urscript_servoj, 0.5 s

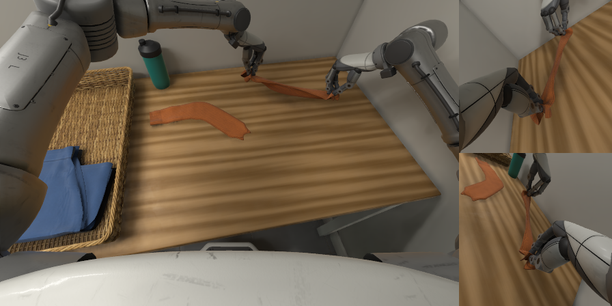R joints 31 55 -16 105 72 -76 -9, 651 -353 887, 0 0 -100, 73 68 0, 0, tips 18 46 132, 25 61 135, 6 60 135, -11 56 131. L joints 92 24 -92 66 111 -38 -14, 759 -81 888, 0 0 -100, -39 92 0, 0, tips 17 -41 136, 24 -55 136, 7 -54 136, -11 -52 131. Torso joints 661. Base. Head 0 58. Camera 125 -2 1345, 52 0 -85, 0 -100 0
servoj([0.5463, 0.9685, -0.2798, 1.8389, 1.2586, -1.3242, -0.1635]) # right
rq_move(255) # right
set_thumb([0.018, 0.046, 0.132]) # right
set_index([0.025, 0.061, 0.135]) # right
set_middle([0.006, 0.060, 0.135]) # right
set_ring([-0.011, 0.056, 0.131]) # right
servoj([1.6070, 0.4237, -1.6107, 1.1543, 1.9316, -0.6550, -0.2511]) # left
rq_move(255) # left
set_thumb([0.017, -0.041, 0.136]) # left
set_index([0.024, -0.055, 0.136]) # left
set_middle([0.007, -0.054, 0.136]) # left
set_ring([-0.011, -0.052, 0.131]) # left
set_torso([0.661])
set_base([0.000, 0.000, 0.0000])
set_head([0.0015, 1.0137])

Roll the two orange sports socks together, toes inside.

servoj([0.5413, 0.9663, -0.2839, 1.8372, 1.2546, -1.3174, -0.1662]) # right
set_thumb([0.018, 0.056, 0.128]) # right
set_index([0.023, 0.053, 0.132]) # right
set_middle([0.006, 0.056, 0.133]) # right
servoj([1.6043, 0.4206, -1.6175, 1.1513, 1.9354, -0.6484, -0.2551]) # left
set_thumb([0.020, -0.063, 0.128]) # left
set_index([0.022, -0.042, 0.131]) # left
set_middle([0.006, -0.048, 0.133]) # left
set_ring([-0.011, -0.052, 0.132]) # left
set_torso([0.677])
